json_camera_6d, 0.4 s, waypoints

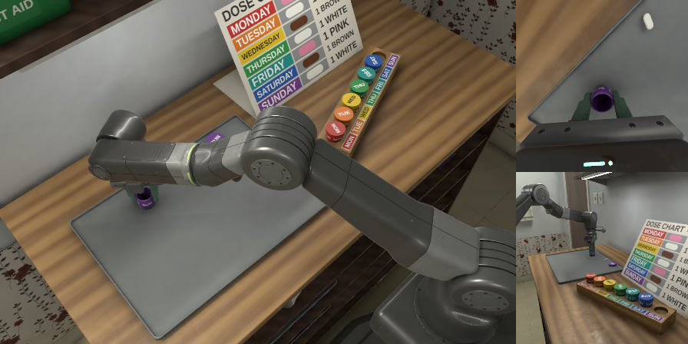R -261 56 1175, 2 59 81, 100 -6 3, 38. Base. Camera 1856, -2 -58 -81
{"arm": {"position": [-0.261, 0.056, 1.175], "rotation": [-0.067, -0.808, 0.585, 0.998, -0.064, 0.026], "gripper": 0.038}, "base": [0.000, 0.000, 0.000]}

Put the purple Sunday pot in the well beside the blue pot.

{"arm": {"position": [-0.262, 0.033, 1.144], "rotation": [-0.067, -0.809, 0.584, 0.998, -0.064, 0.027], "gripper": 0.000}, "base": [0.000, 0.000, 0.000]}
